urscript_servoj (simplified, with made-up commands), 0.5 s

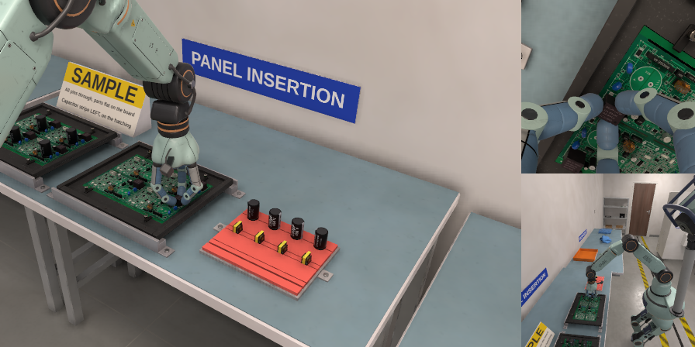R joints -8 36 93 -6 44 -79, 518 63 48, 0 -5 -100, -1 100 -5, 13, tips 0 -13 145, 14 7 146, -13 7 146. Torso joints 274. Base. Camera -161 -539 682, 72 44 -54, 54 -84 4
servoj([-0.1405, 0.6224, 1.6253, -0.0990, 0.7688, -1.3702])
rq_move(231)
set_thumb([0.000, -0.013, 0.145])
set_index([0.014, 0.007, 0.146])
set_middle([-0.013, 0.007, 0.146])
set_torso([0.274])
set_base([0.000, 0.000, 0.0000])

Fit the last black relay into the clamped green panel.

servoj([-0.1411, 0.6237, 1.6308, -0.0997, 0.7614, -1.3676])
rq_move(255)
set_thumb([0.000, -0.011, 0.144])
set_index([0.006, 0.005, 0.143])
set_middle([-0.006, 0.006, 0.143])
